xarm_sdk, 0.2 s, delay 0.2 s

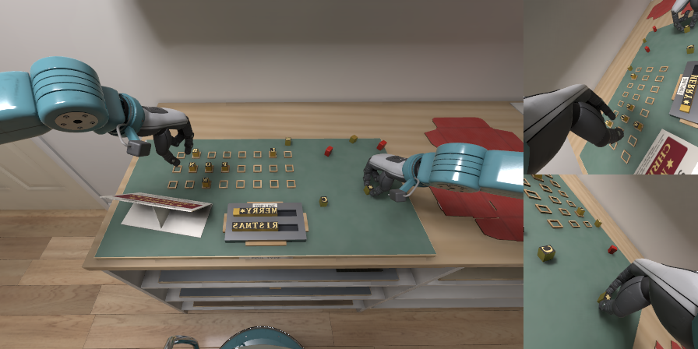R 480 -283 40, 0 0 -100, 97 23 0, 5, tips 15 33 125, 15 63 126, 6 43 74. L 477 171 166, 0 0 -100, -89 46 0, 11, tips 15 -28 124, 16 -65 126, 6 -43 74. Base. Head 0 52. Camera 143 0 519, 62 0 -78, 0 -100 0
right.set_servo_cartesian([479.7, -282.9, 40.0, 179.9, 0.3, 103.4])
right.set_gripper_position(42)
right.move_thumb(14.9, 33.4, 124.9)
right.move_index(15.4, 62.7, 125.7)
right.move_middle(5.9, 43.5, 73.9)
left.set_servo_cartesian([477.0, 170.6, 166.1, -179.8, -0.2, -117.1])
left.set_gripper_position(94)
left.move_thumb(15.0, -28.5, 124.2)
left.move_index(15.6, -65.0, 125.7)
left.move_middle(6.1, -43.4, 73.8)
base.move(0.0, 0.0, 0.0)
head.move(-0.1, 51.6)

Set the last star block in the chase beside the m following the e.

right.set_servo_cartesian([479.7, -282.9, 52.1, 179.9, 0.3, 103.4])
right.set_gripper_position(0)
right.move_thumb(15.9, 41.3, 122.8)
right.move_index(16.4, 55.7, 123.8)
right.move_middle(5.9, 43.5, 70.9)
left.set_gripper_position(97)
left.move_thumb(15.1, -28.9, 124.2)
left.move_index(15.5, -64.7, 125.6)
left.move_middle(6.1, -43.4, 74.0)
base.move(0.0, 0.1, 0.0)
head.move(-0.3, 51.5)
